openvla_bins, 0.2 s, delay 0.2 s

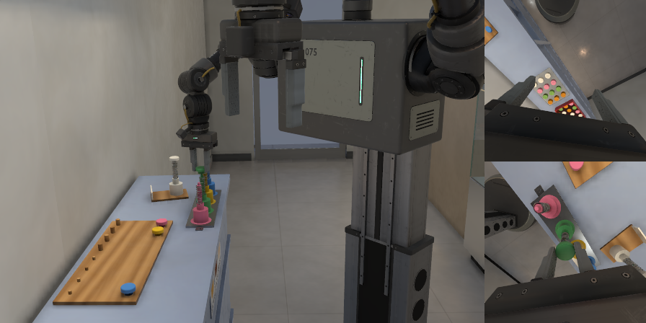R -137 21 1720, 3 96 28, -93 -8 37, 34. L 26 -67 702, 3 96 28, 66 19 -73, 110. Base. Camera 657, -3 -96 -28

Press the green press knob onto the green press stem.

129 129 128 128 128 128 60 128 128 128 128 128 128 255 128 128 128
